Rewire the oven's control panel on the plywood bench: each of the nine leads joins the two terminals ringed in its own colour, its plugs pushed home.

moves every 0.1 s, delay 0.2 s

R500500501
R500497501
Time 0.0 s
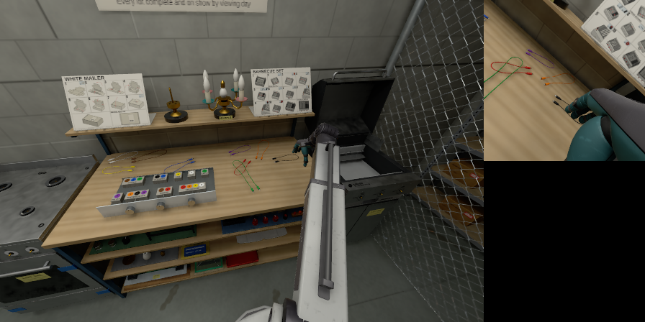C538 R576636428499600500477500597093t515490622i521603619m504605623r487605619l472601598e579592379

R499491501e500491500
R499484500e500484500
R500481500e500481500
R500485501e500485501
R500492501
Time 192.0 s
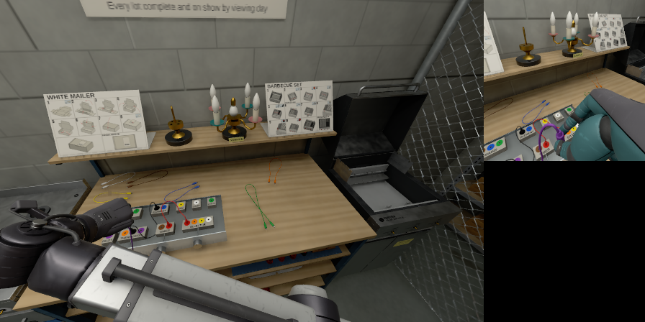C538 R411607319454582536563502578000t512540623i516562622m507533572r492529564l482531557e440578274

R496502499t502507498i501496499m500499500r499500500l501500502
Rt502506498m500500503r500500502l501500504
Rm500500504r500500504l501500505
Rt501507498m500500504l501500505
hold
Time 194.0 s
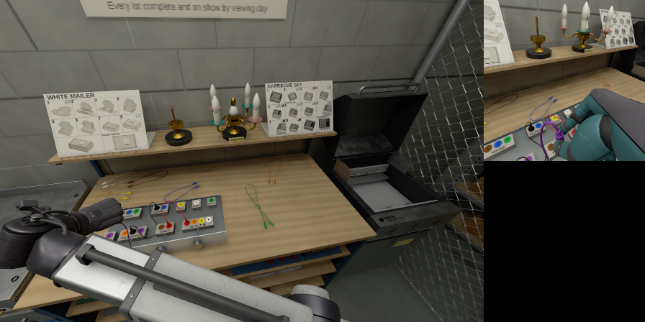C538 R396617332456583535563501577000t513540623i516563622m507533575r492529570l483531562e427585286

R499501510t501508498m500500503r500500499
R499500509
R499500509
R499501509
R499501509
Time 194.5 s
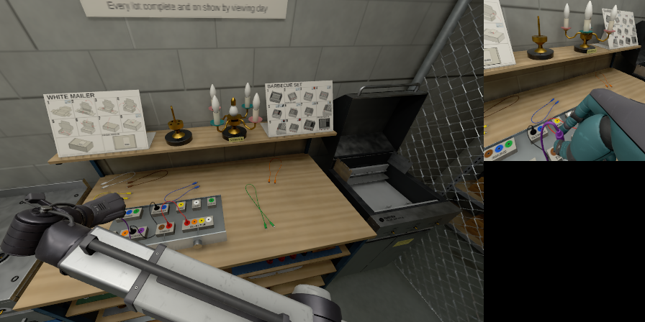C538 R395617337456583535563501578000t513540623i516563622m507534575r492529570l483531562e425585291

R499501509
R499501509
R499500509
R499500509
R499501509
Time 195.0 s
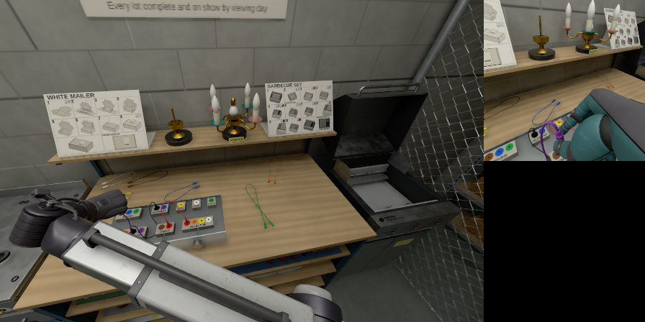C538 R394618341456583535563501577000t513540623i516563622m507534575r492529570l483531562e424585293

R499501509
R499501510
R499501512
R498501514
R495503522
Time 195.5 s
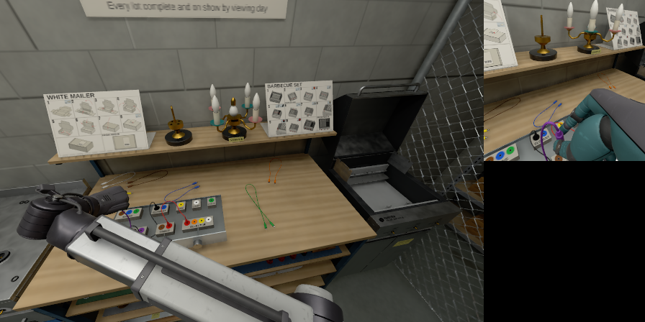C538 R393619345456583535563501577000t513540623i516563622m507534575r492529570l483531562e423586297

R493507531
R490514541500500499500
R488520547
R487526549
R488530547t500509497i501494499
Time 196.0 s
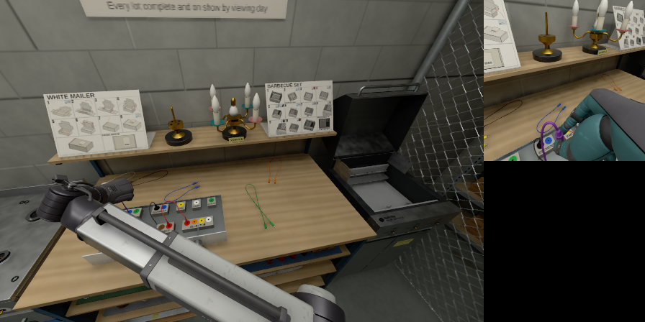C538 R389624361457583535563501578000t513540623i516563622m507534575r492529570l483531562e417590313

R488534543t500510496i501493499m500499502r500500498l501501500
R489538539t500511496m500499501r500500497l501500499
R490544533i501492498m500499500
R491548526m500499499r500500496l501500498
R494550511
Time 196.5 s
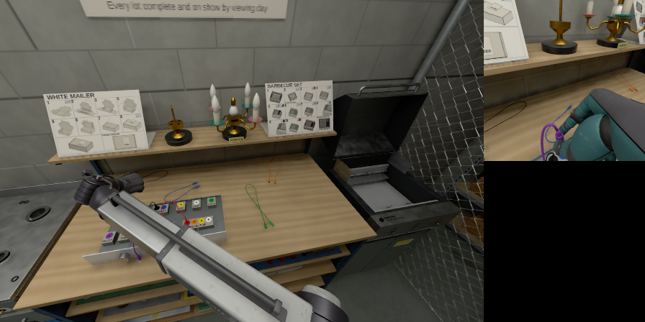C538 R382642383457583535563501577000t513540623i517562622m506534574r492529569l483531561e410607332

R499548493
R504537472
R508525456t501510496i500494499
R510517448t501509497i500495499l501500501
R510516449t501508497m500500502r499500501l501500502
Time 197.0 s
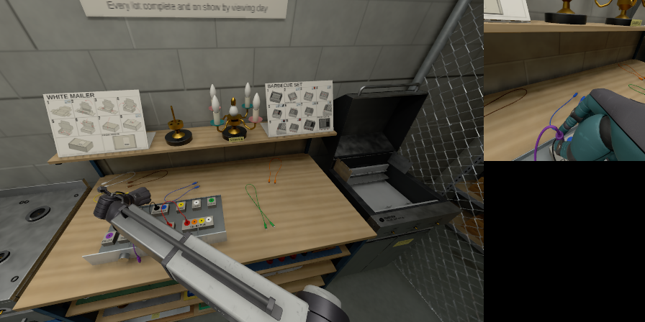C538 R381665380456583535563500577000t512540623i517562622m506533573r492529566l483531559e410626325

R508521460t501508497i501493498l501500503
R506526473t501510497
R503525487i501492498r500500499l501500501
R501521497t501508497i501495499
R501512501t501508497m501499502r500500499l501501501
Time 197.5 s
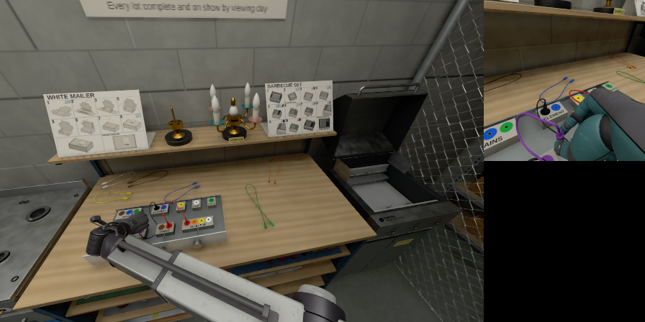C538 R384675360457583536563500577000t512540623i516562622m506534574r492529568l483531561e414633310

Rm500499503r499500500l501501502
Rr499500501
hold
hold
Rm500500504l501500502
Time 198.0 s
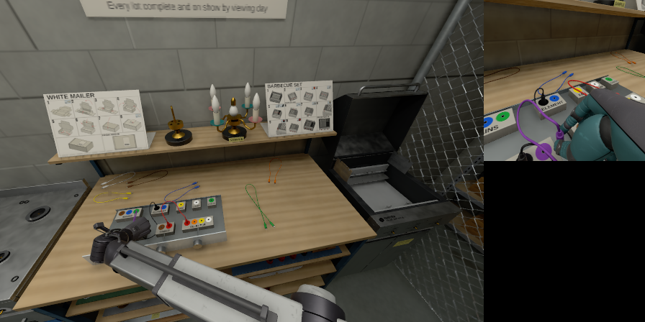C538 R385681358457583535563500577000t513540623i516563622m506534575r492529569l483531562e414638309

hold
R497503504499500501500t501512496i501490498
R492508508497500504500t502517493i502484496m501499501r500500497l501500500
R489511511496500507500t502520492i502482495m501499499r500500496l501500497
R489511512496500507500t502520491m501499497
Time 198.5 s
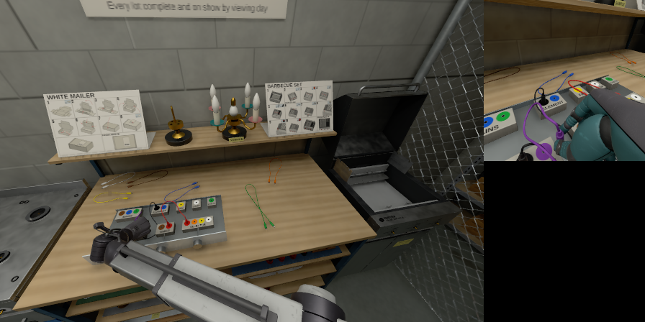C538 R384682359456583535563501577000t513540623i516563622m506534575r492529570l483531563e414638309

R492511510497500505500t505524489i503482494m500499497r500500496l501500497
R496511505t505522490i503484495m500499497r500500496l501500498
R499509502r500500496l501500498
R501506501
R501504501
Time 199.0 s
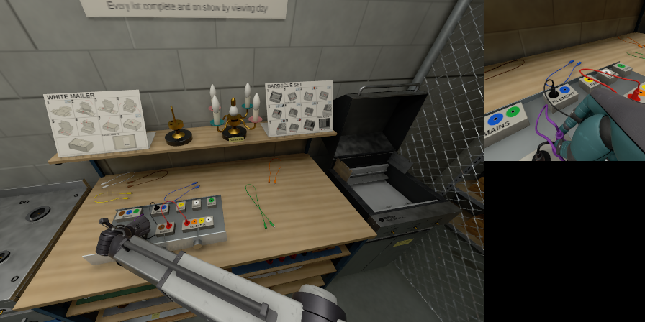C538 R379688363449580530563511577000t512541623i517561622m506534572r492529566l483531559e412642315

hold
hold
hold
hold
hold
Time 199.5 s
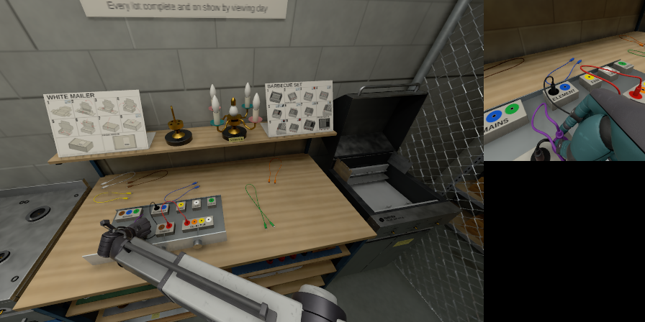C538 R379690363449580530563511577000t513542623i517562622m506533572r492529564l483531557e412644315

hold
R500500501
hold
hold
hold
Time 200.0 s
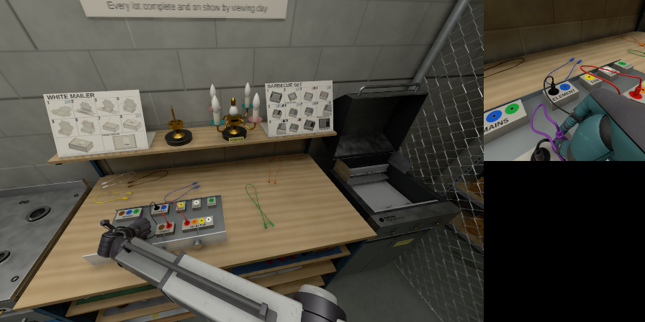C538 R379690363449580530563511577000t513542623i517562622m506533572r492529564l483531557e412644315

R501502501t504520491
R501503501t504520492i501484496
R501504501t504519492i501485496
R501504501
R501504501
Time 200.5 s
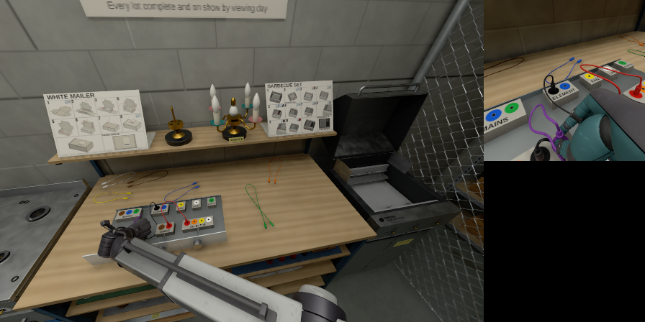C538 R379691363449580530563511577000t513541623i516562622m507533572r492529564l483531557e412645315

R500506501t504522490i503483495
R500507501t504525488i503480493
R499508501t504528486i504476492
R499508501t504530484i504473490
R499509501t505533482i505471489m500499498
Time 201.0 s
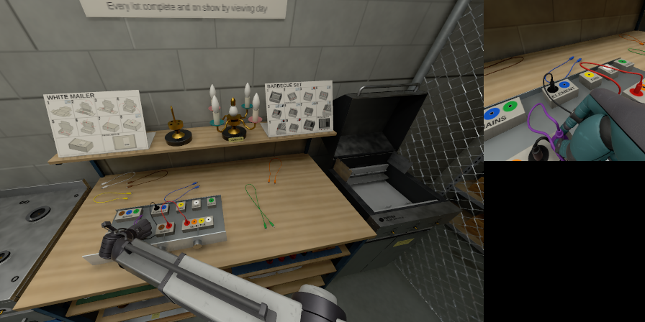C538 R379692363449580531563511577000t514541623i516562622m507533572r492529564l483531557e412646315

R499508501t506534481i506469488
Rt505534481
hold
R499505501i505470487
hold
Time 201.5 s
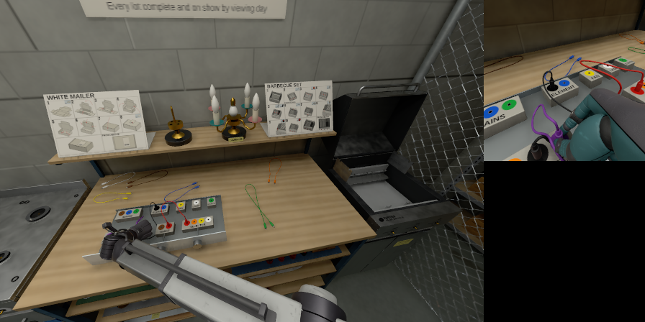C538 R379693363449580531563511577000t515541623i516561622m507533572r492529564l483531557e411648315

R499503501t504524487i504477492m500500502r500500502l500500502
R499502501t501505496i500492498m500501510r499500503l500500505
R499501501t500490499i499502500m500500511r499501511l500501511
R499500501499499501500t500488499i499504500m500503512r499501507l500501508
Rt500488500
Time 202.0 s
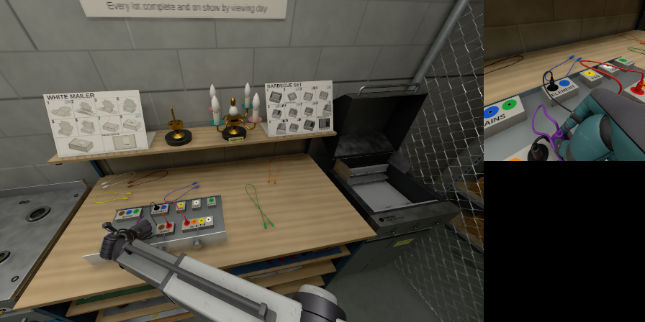C538 R379693363449580531563511577000t515540622i516562622m507533576r492529567l482530560e412647315

Rt500490500i500502500m500503504r500501503l500501502
R501499501m500501502r500501503l500501502
Rr500501503l500501502
Ri500499500r500501502l500501504
Rt499499500
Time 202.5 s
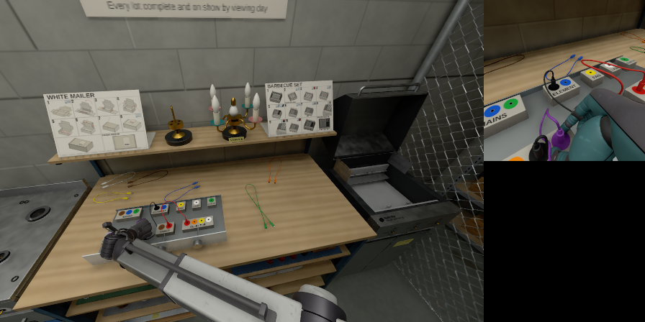C538 R379693363448580530562512577009t515527621i515566622m507536586r491531576l482532567e412647315

Rt499500500l500500502
hold
Rt500501501
Rt500502501
hold
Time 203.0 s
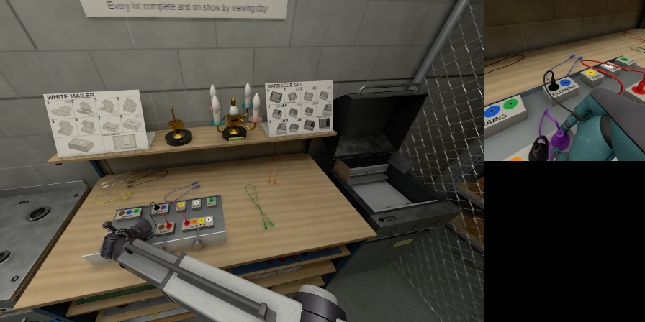C538 R379693363448580530562512577008t515527621i515566622m507536586r491532578l481532570e412647315

Rt500500501i500502500
R506492498t501509497i501495499m500499499r500499498l501500499
R513480494t502519493i503483496m500498496r500499496l501500497
R515463490499501500500t503528487i504473491l502499496
R513449488498502500500t499493502i499509501m500501502r500500501l500501502
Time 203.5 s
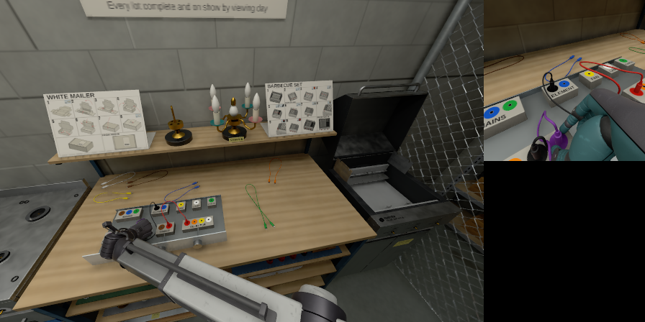C538 R380691362448580530562512577002t516533621i516564622m507536586r491531577l482532570e413646314

R512453477493506499500i497513503
R512468461487511497500t499498502i496506501m500500502r500500501l500501502
R514488450483513494500t499492502i497506501m499500500r499500500l500500501
R516505446481512491500t500496501i499501500m499500500r499500500l500500501
R520518448482510488500m500501501r500500501
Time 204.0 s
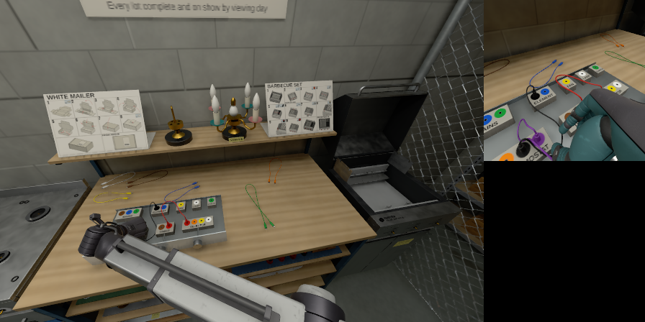C538 R388670344455586523573521565000t515536621i516563622m506536586r491531577l482532569e416623304

R522525452484509487500
R522529459486507487500t500499500
R520532468488505488500
R513529480492503491500r500500499
R507525492
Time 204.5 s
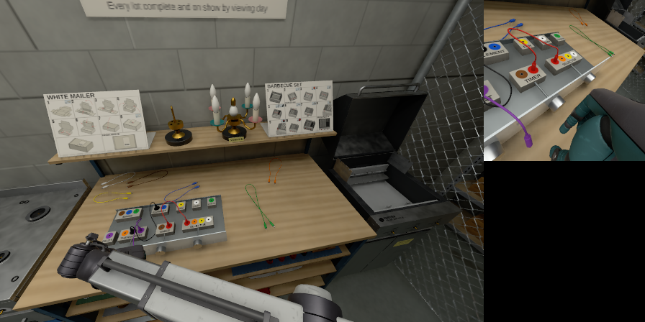C538 R399682321475597505585520549006t515530622i515566623m506537587r491531579l481532570e414626296

R503517499
hold
hold
hold
R494501507500501500500
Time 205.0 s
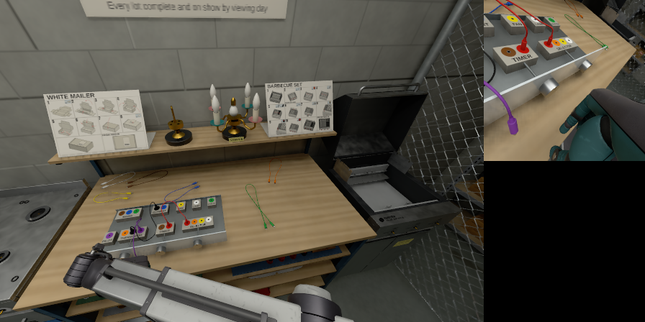C538 R402691317480598501587517546006t515529622i515566623m506537587r491531578l481532570e413635294

R487503514501502500500
R484504517502503500500
R485504517502503500500
R485504516502502501500
R486504516502502501500
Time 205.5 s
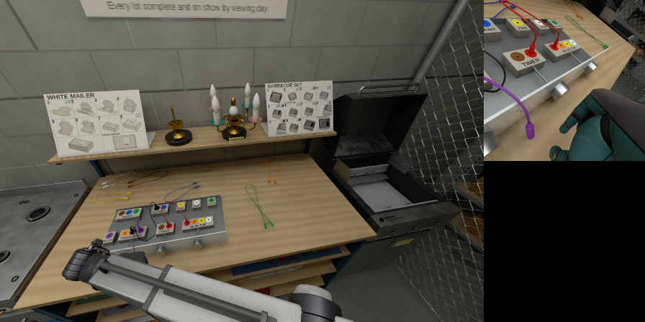C538 R395692323481598504589516543006t515529622i515566623m506537587r491531578l481532570e406636299

R490504514
R494503510
R497503507
R498502506
R499501504
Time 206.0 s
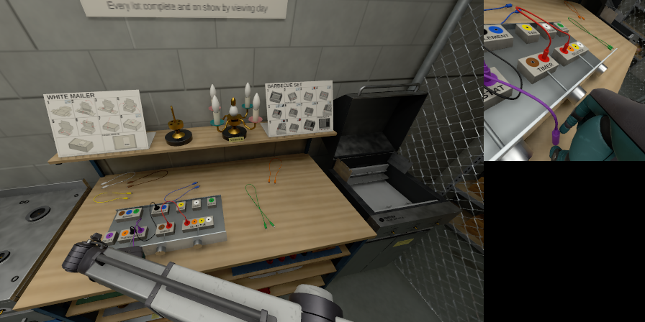C538 R390695329480598506589516542006t515529622i515566623m506537587r491531578l481532570e401638304

R500500503
R500500502
hold
hold
hold
Rt500503500
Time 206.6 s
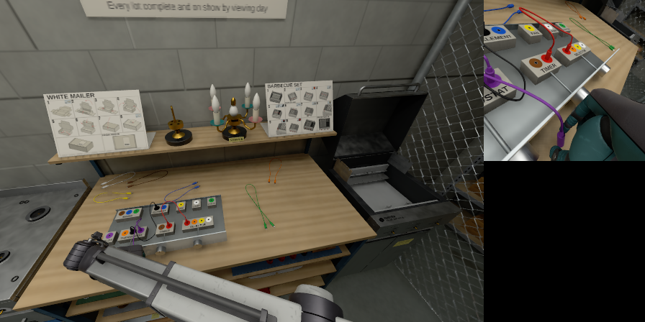C538 R390695330480598506589516542006t515529622i515566623m506537587r491531578l481532570e400639305

Rt500505500i500499500
hold
Rt500504500
Rt500504500i500498500
Ri500498500
Rt500503500i501497500
Rt500504500i501496499
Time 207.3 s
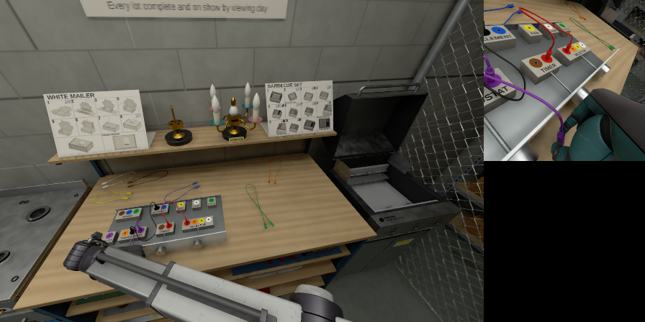C538 R390695330480598506589516542000t515535622i515565623m506537587r491531578l481532570e400639305

Ri501495499
Rt500501500i500499500
Rt500505497i500495499m500499498r500500498l501500499
Rt501510496i501490498m500498496r500499496l502499496
R501499501t501511495i502488497m500498496
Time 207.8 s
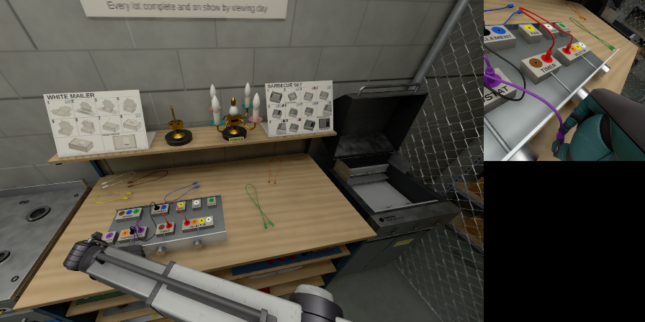C538 R390695330480598506589516542000t515538623i516562622m506537587r491531578l481532570e400639305

R501498501i502488497m500498496r500499496l502499496
R501496501t502512496i502488497m500498496r500499496l502499496
R501494501m500498496r500499496
R501492501m500499496r500499496l501499496
R500491501t501513495i501490497m500499496r500499496l501499496
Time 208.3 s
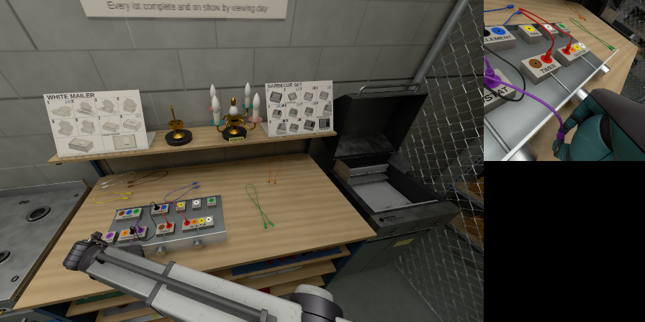C538 R390694330480598506589516542000t515538622i516560622m506534582r492530573l483531564e400638305

R500493501m500499496r500499496
Rm500499496r500499496l500500498
Rm501499496r500499496
Rt502512495m501499496r500500496l500501499
Rm500499496r500500496l500501499
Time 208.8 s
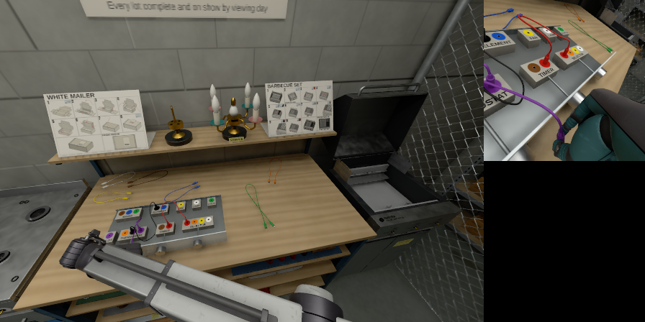C538 R390691330480598506589516542000t515539622i516560622m506533577r492528569l484529559e400635305

R502492500
R503480497i502488497m500500497r500500497l500501499
R501467499
R497455505501499501500
R488452513504497504500
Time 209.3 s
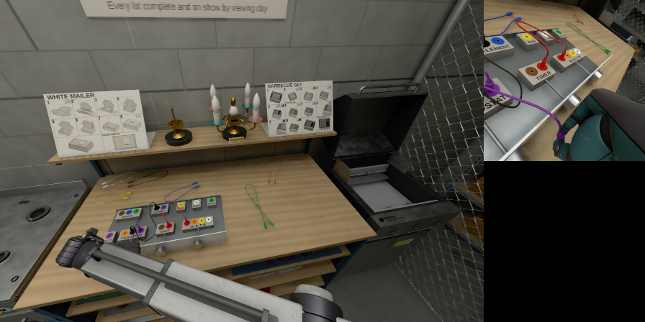C538 R390683329480598506589516542000t515539621i516561622m507532571r492528565l483531556e401629304

R476459520508493507500
R467469526511489509500
R461477529514486510500
R458485530515484510500
R457493529516482508500
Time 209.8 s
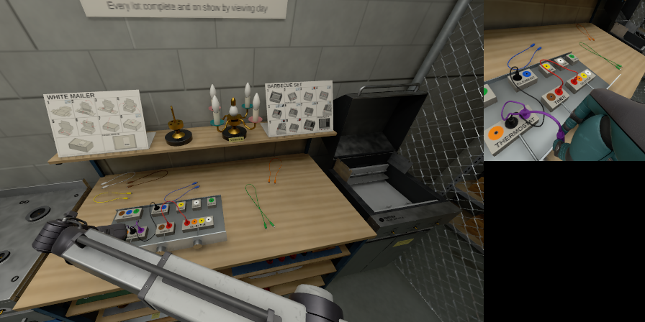C538 R378664338469594515582518555000t515539621i516561622m507532571r492528564l483531556e397615305

R458505526517481505500
R459519521517480503500
R467530515513482501500
R480537509509487500500
R491536505505493500500
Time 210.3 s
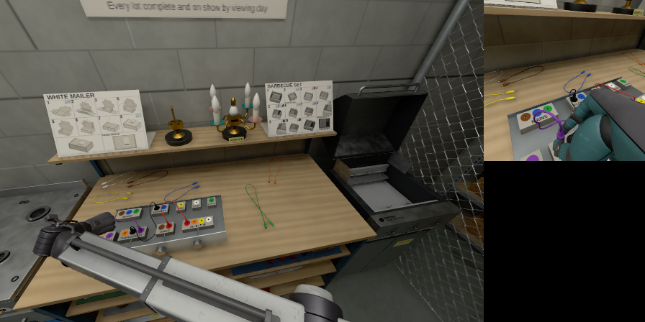C538 R354668352453584527554504584000t515539621i516561622m507532571r492528564l483531556e389626307

R497529502
R500518501
R501507501
hold
hold
